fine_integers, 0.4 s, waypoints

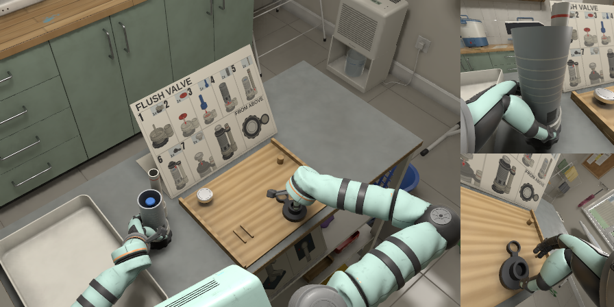R 394 -494 82, 0 0 -100, 63 -78 0, 51, tips 12 7 105, 20 71 105, 6 71 105. L 574 -153 48, 7 -68 -73, -99 -10 0, 63, tips 13 -2 105, 17 -77 105, 3 -77 105. Base. Camera -89 132 1129, 51 -42 -75, -63 -78 0
39364,-49418,8188,29614,10470,-85,5126,1236,739,10456,2030,7122,10528,552,7128,10544,57395,-15268,4808,18855,-17007,7465,6276,1271,-153,10455,1749,-7695,10544,334,-7682,10541,0,0,0

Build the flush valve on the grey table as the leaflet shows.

39496,-49319,3674,29612,10471,-79,5094,1242,738,10457,2029,7107,10528,493,7075,10545,57367,-15281,4849,18844,-16994,7467,4733,1416,-2259,10363,1668,-6282,10544,396,-6956,10521,7,8,0
